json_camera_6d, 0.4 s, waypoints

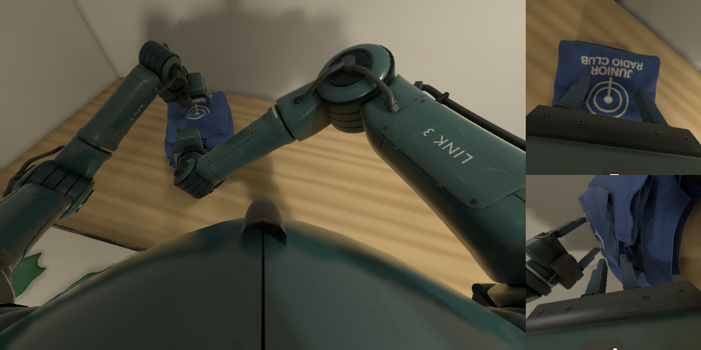R -191 -104 546, -30 -54 79, 7 81 58, 22. L -209 -223 611, -2 1 100, 99 -16 2, 75. Base. Head 0 54. Camera 483, 0 -58 -81
{"right": {"position": [-0.191, -0.104, 0.546], "rotation": [0.952, -0.226, 0.207, 0.068, 0.814, 0.577], "gripper": 0.022}, "left": {"position": [-0.209, -0.223, 0.611], "rotation": [-0.160, -0.987, 0.012, 0.987, -0.160, 0.019], "gripper": 0.075}, "base": [0.000, 0.000, 0.000], "head": [0.001, 0.950]}

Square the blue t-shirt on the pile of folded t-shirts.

{"right": {"position": [-0.193, -0.107, 0.553], "rotation": [0.952, -0.226, 0.208, 0.067, 0.814, 0.577], "gripper": 0.022}, "left": {"position": [-0.209, -0.223, 0.611], "rotation": [-0.160, -0.987, 0.012, 0.987, -0.160, 0.019], "gripper": 0.075}, "base": [0.000, 0.000, 0.000], "head": [0.001, 0.950]}
